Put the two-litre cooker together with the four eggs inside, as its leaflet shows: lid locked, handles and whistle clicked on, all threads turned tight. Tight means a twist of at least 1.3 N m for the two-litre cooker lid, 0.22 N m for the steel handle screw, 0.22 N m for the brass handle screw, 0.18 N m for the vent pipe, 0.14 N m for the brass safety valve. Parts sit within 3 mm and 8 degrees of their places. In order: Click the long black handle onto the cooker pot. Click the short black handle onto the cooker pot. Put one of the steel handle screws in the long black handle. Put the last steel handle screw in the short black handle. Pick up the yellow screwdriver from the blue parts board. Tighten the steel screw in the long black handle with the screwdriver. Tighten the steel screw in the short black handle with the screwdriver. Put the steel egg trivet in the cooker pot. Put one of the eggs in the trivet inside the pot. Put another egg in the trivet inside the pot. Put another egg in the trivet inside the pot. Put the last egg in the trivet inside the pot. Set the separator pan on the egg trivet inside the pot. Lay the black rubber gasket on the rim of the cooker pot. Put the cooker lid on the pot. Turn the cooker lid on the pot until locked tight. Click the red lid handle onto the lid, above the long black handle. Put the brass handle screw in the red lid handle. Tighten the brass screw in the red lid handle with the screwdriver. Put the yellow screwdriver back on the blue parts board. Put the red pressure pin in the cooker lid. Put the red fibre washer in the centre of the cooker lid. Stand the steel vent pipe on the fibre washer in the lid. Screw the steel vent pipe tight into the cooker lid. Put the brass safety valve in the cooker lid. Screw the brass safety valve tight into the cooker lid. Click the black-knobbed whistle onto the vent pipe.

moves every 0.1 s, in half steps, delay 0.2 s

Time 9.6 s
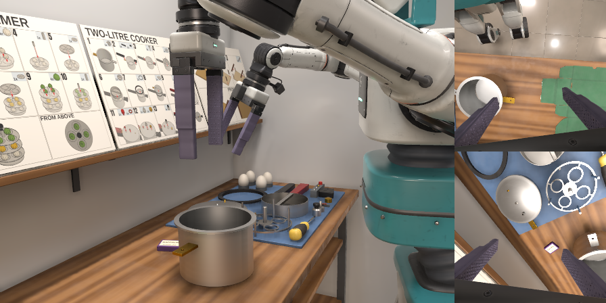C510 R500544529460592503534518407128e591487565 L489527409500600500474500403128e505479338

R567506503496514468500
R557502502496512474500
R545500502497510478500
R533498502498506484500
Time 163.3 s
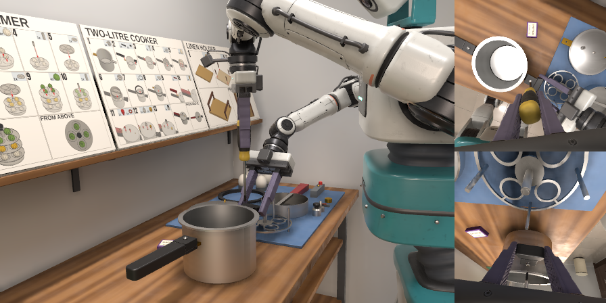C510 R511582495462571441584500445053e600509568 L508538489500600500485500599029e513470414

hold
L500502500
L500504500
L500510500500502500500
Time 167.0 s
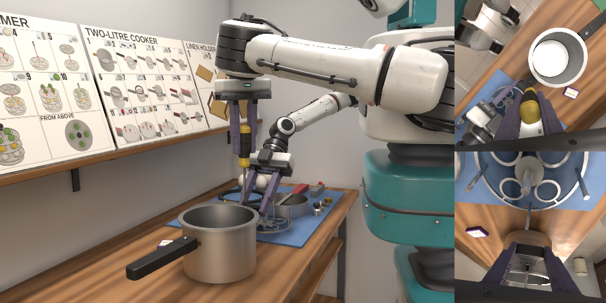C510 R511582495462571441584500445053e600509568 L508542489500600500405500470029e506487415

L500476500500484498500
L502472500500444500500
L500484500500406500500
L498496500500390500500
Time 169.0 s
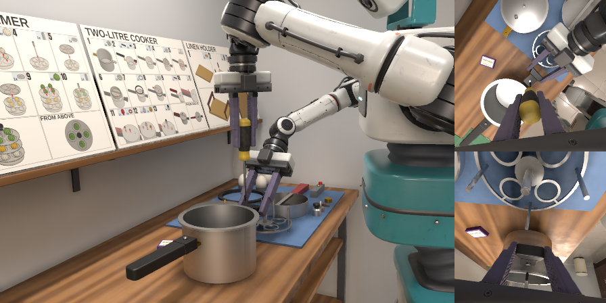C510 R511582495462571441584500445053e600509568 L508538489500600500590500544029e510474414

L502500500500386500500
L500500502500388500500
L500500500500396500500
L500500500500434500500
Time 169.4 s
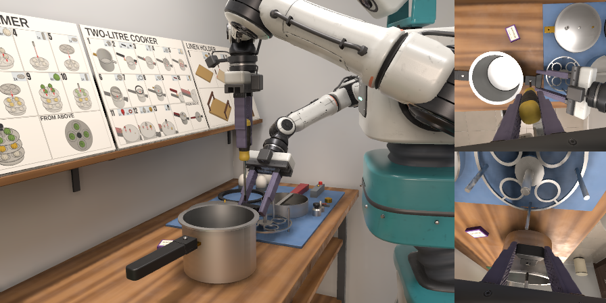C510 R511582495462571441584500445053e600509568 L508538489500600501525499597029e512471413

L500498500500476500500
hold
hold
L500502500
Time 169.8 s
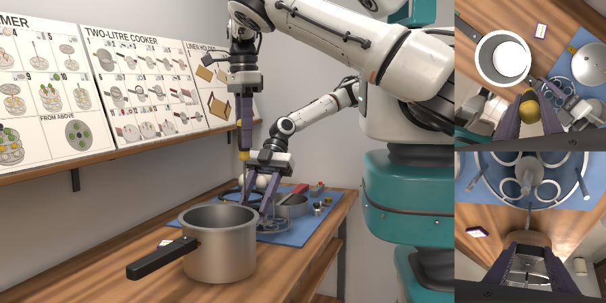C510 R511582495462571441584500445053e600509568 L508538489500600501475499597029e513468414

L502506500498500500500
L502512500
L500514500
L498518500
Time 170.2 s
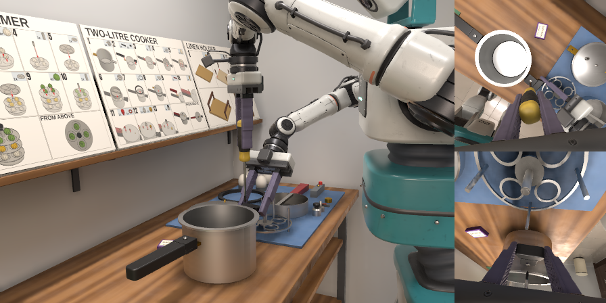C510 R511582495462571441584500445053e600509568 L509539489500600500475500597029e513468414

L500518500
L500514500
L502510500
hold
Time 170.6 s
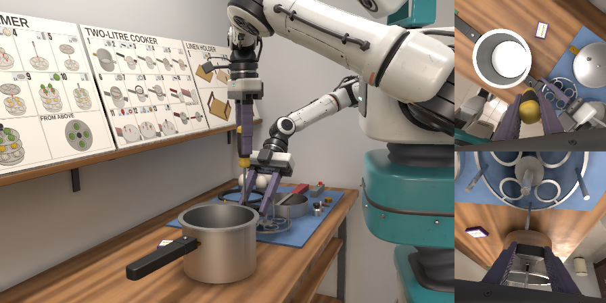C510 R511582495462571441584500445053e600509568 L508542489500600500475500597029e513470414

hold
L500510500500548498500
L500510500500598498500
L500510500500616498500
L502510500500618498500
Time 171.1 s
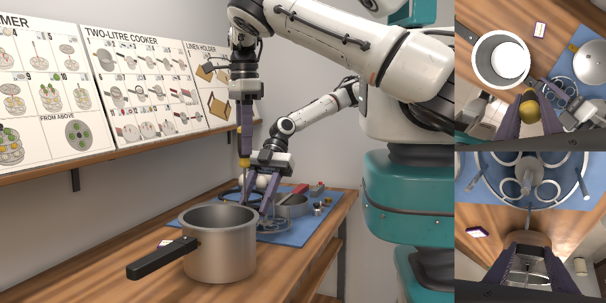C510 R511582495462571441584500445053e600509568 L508542489500600500488500599029e512471414

L500510500500618498500
L500510500500618498500e492516497
L500510500500618498500
L502510500500618498500
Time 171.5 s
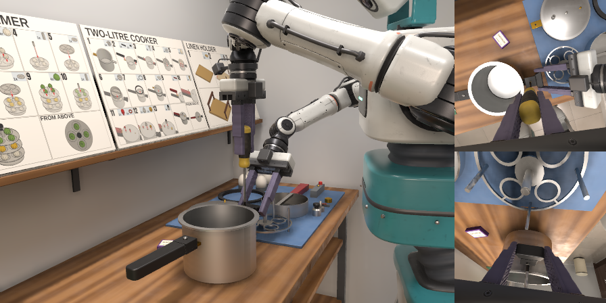C510 R511582495462571441584500445053e600509568 L508542489500600499568501573029e510475414

L500510500500618498500
L500510500500618498500
L500510500500618498500
L502510502500618498500
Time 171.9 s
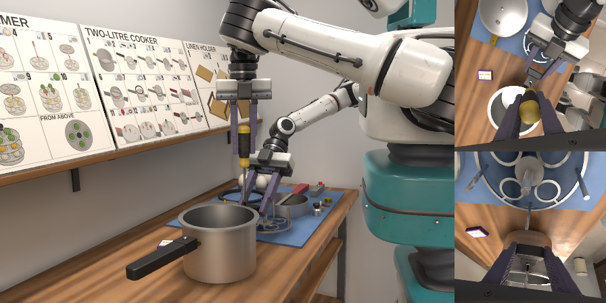C510 R511582495462571441584500445053e600509568 L508542489500600500600500494029e508478414

L502510502500618498500
L502510502500618498500
L502510500500618498500
L502510500500618498500
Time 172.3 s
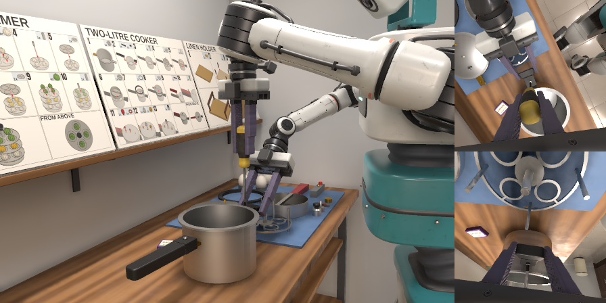C510 R511582495462571441584500445053e600509568 L508542489499600500559500420029e507482415

L502510502500618498500
L502510502500618498500
L502510502500618498500
L502510500500610498500
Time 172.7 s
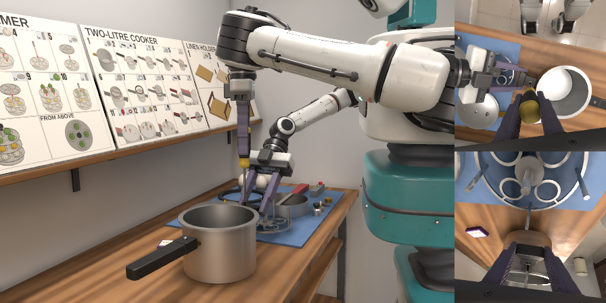C510 R511582495462571441584500445053e600509568 L508542489499600500476500403029e506484415

L502510500500570498500
L502508500
L502492500498500498500
L502476500498486498500
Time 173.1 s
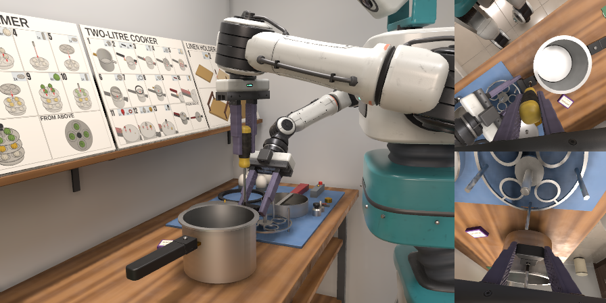C510 R512582495462571441584500445053e600509568 L508542489500600500418500443029e506486415

L502472500500450500500
L500484500500414500500
L498494500500400500500
L500498500500398500500
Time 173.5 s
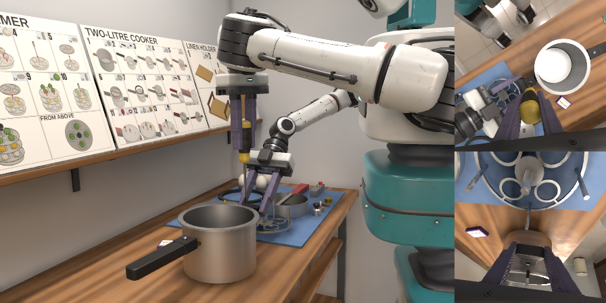C510 R512582495462571441584500445053e600509568 L508539489500600500428500430029e507484416

L500500500500396500500e503484495
L500500500500396500500
L498500500500396500500
L500500498500404500500
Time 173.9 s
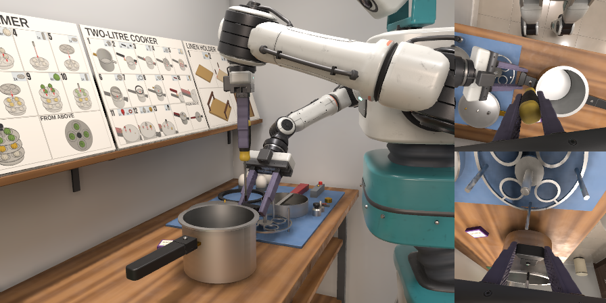C510 R512582495462571441584500445053e600509568 L508538489500600500497500400029e508482415

L500498500500440500500
L500500500500478500500
hold
hold
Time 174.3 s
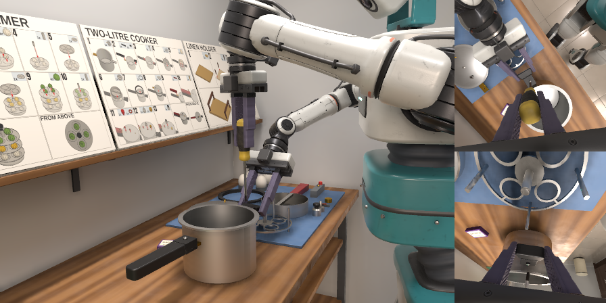C510 R512582495462571441584500445053e600509568 L508538489501600500558499418029e508479415

L500502500
L498504500
L498510498500500502500
L498514498
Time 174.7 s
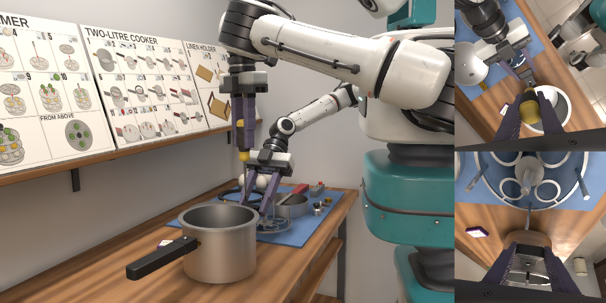C510 R511582495462571441584500445053e600509568 L508539489501600500559499419029e508480415

L500518500
L500518500
L500514500
L498510500
